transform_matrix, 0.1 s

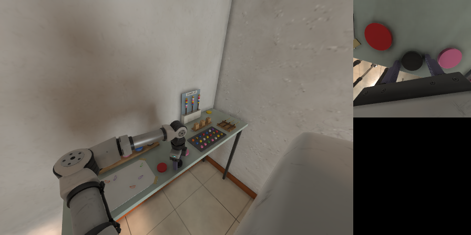R 575 -330 12, 0 0 -100, 54 -84 0, 66. Base. Camera 240 -56 551, 67 -54 -51, -62 -78 0
matrix: 0.845 0.535 0.002 0.575 0.535 -0.845 0.001 -0.330 0.002 0.000 -1.000 0.012; gripper: 0.066
base: 0.000 0.000 0.000

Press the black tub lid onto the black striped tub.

matrix: 0.845 0.535 0.001 0.575 0.535 -0.845 0.002 -0.330 0.002 -0.001 -1.000 0.012; gripper: 0.044
